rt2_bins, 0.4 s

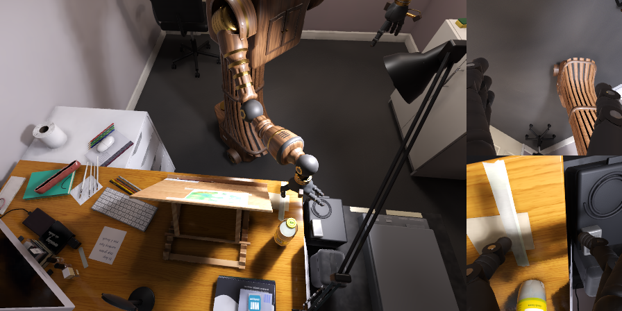R 675 -377 792, 9 -4 -99, 76 64 4, 85, tips 0 -52 145, 23 103 129, 0 51 147, -23 103 129. L 436 370 1084, 0 0 -100, 0 -100 0, 126, tips 0 76 145, 23 -74 147, 0 -74 147, -23 -74 147. Camera 819 -799 1752, -42 31 -85, 63 78 -3

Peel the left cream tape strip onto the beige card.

0 106 115 171 94 100 131 137 128 131 124 128 128 128 128 117 116 128 128 128 128 128 128 128 128 128 0 128 128 128 128 128 128 128 128 128 128 128 128
